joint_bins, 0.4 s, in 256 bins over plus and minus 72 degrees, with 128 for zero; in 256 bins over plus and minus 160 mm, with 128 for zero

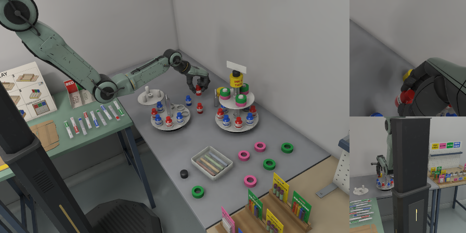R joints 10 19 78 -5 -60 8, 709 -101 93, 0 0 -100, 96 -28 0, 23, tips 20 33 148, 31 76 150, 7 75 149, -13 49 71. Torso joints 797. Base. Camera -124 -989 893, 46 63 -62, 73 -67 -14

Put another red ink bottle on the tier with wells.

118 116 149 106 112 165 17 128 128 128 128 128 128 128 128 128 128 129 127 128 128 128 128
